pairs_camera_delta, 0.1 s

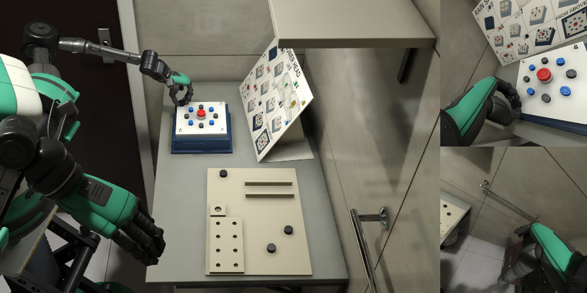R -151 139 733, -1 72 69, 98 14 -13, 96, tips 15 -12 123, 21 106 124, 4 106 125, -13 107 122, -28 104 102. L -137 -159 1706, -2 72 70, -82 39 -42, 17, tips 15 -31 124, 25 -62 125, 6 -63 125, -10 -41 57, -22 -41 52. Base. Camera 1154, 1 -72 -69

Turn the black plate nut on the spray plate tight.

R: position x=+0 y=+1 z=+0 thumb thumb_x=+0 thumb_y=+0 thumb_z=+0 | L: position x=-1 y=+0 z=+0 rotation rx=-0.8 ry=+13.7 rz=+13.4 grip=-15 thumb thumb_x=+1 thumb_y=-12 thumb_z=-4 index index_x=-2 index_y=+8 index_z=-2 middle middle_x=+0 middle_y=+5 middle_z=-2 ring ring_x=-1 ring_y=-1 ring_z=-1 little little_x=+0 little_y=+0 little_z=-1 | base forward=+0 left=+0 turn_left=+0.0
